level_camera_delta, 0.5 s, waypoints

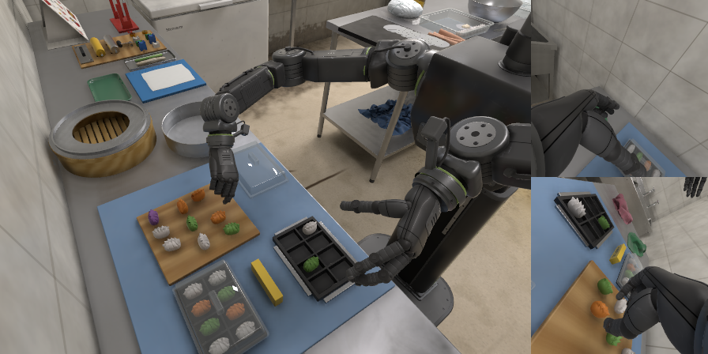R -105 573 496, -30 94 -18, 44 -3 -90, 20, tips 13 17 104, 13 62 105, 5 37 62, -8 34 56, -18 33 50. L 115 356 231, -87 48 11, 5 -14 99, 81, tips 13 10 103, 18 -89 104, 3 -90 105, -11 -90 102, -24 -88 86. Camera 671, 0 72 70, 100 0 0

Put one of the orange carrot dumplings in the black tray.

R428510551500504501500t500500500i500500500m500500500r500500500l501499500 L500500500500500500500
